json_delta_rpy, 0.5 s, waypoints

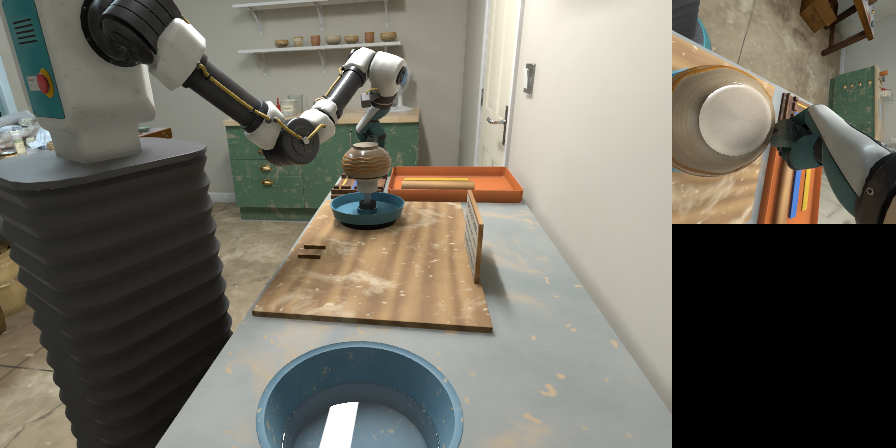R 566 -289 172, 30 -25 -92, 3 97 -25, 0, tips 15 47 121, 23 58 125, 4 57 125, -12 53 121, -27 55 109. Base. Camera -405 -890 412, 73 58 -36, 60 -80 -5

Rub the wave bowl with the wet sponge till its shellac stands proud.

{"arm": {"position": {"x": -1.7, "y": -51.7, "z": -49.4}, "rotation": {"roll": -0.6, "pitch": 11.4, "yaw": -10.8}, "thumb": {"thumb_x": 3.4, "thumb_y": 18.5, "thumb_z": -9.3}, "index": {"index_x": -2.5, "index_y": -16.7, "index_z": -6.8}, "middle": {"middle_x": 0.4, "middle_y": -8.0, "middle_z": -3.8}, "ring": {"ring_x": 0.1, "ring_y": -0.4, "ring_z": -0.1}}, "base": {"forward": 0.1, "left": 0.1, "turn_left": 0.0}}
